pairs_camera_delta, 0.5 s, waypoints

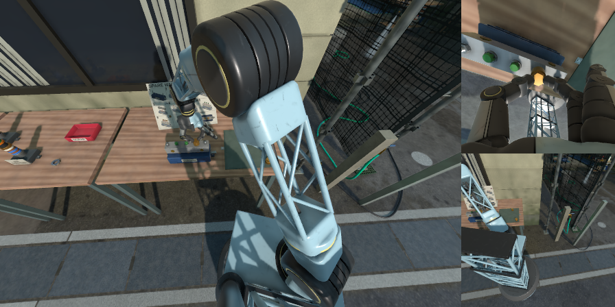R -193 -81 837, -1 58 81, 93 -29 22, 16, tips 0 -19 173, 30 104 173, 0 20 177, -30 109 170. Base. Camera 1626, 0 -57 -82

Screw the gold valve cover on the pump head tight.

position x=+2 y=-3 z=-2 rotation rx=+0.2 ry=+0.6 rz=-0.2 grip=+4 thumb thumb_x=+0 thumb_y=-3 thumb_z=+1 index index_x=+0 index_y=+1 index_z=+0 middle middle_x=+0 middle_y=+1 middle_z=+0 ring ring_x=+0 ring_y=+0 ring_z=+0 | base forward=+0 left=+0 turn_left=+0.0
